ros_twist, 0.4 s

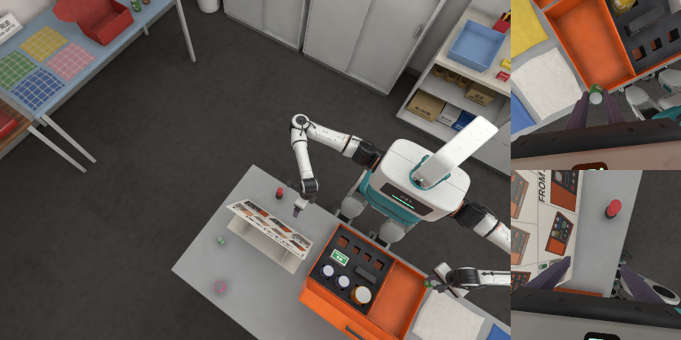R 334 -350 168, 0 0 -100, -100 -4 0, 117. L 311 300 198, 0 0 -100, -32 -95 0, 32. Base. Camera 836 -236 1675, -32 -25 -92, -59 81 -2

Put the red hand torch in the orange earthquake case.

right_twist: {linear: {x: -0.032, y: -0.193, z: -0.021}, angular: {x: 0.01, y: -0.01, z: 0.65}}
right_gripper: {position: 0.117}
left_twist: {linear: {x: 0.000, y: 0.000, z: 0.000}, angular: {x: 0.00, y: 0.00, z: 0.00}}
left_gripper: {position: 0.000}
cmd_vel: {linear: {x: 0.000, y: 0.000}, angular: {z: 0.000}}
